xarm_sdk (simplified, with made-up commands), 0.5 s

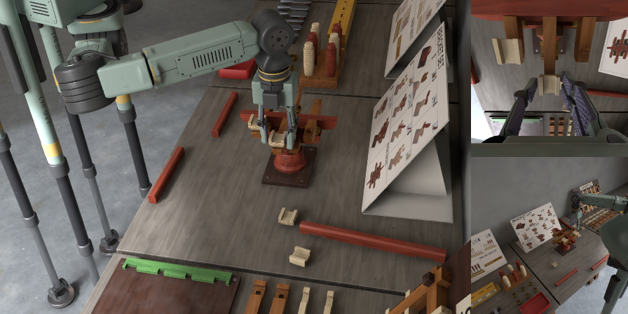R 707 -5 177, 0 2 -100, 96 30 0, 44. Base. Camera 1242 -910 939, -46 64 -61, 84 53 -8
arm.set_servo_cartesian([706.6, -5.3, 176.7, 179.9, -0.9, 107.2])
arm.set_gripper_position(314)
base.move(0.0, 0.0, 0.0)

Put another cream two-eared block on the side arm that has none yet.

arm.set_servo_cartesian([739.2, -44.9, 209.7, 179.9, -0.6, 103.7])
